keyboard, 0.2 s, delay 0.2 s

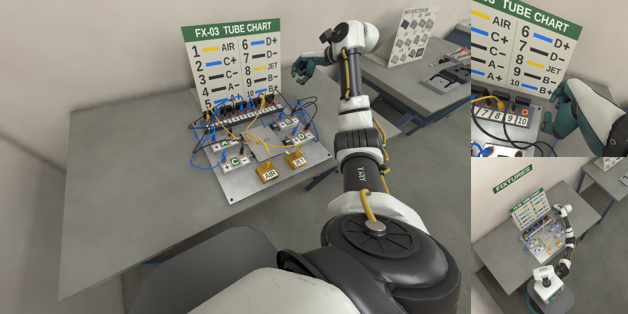R 267 348 610, -31 95 -7, -27 -1 96, 11, tips 17 28 107, 17 65 108, 6 43 74, -10 40 66, -22 39 59. Base. Head -27 48. Camera 486, 6 84 55, 100 -7 0

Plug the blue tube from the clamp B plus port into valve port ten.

> d13 r4 w7 i4 q8 l8
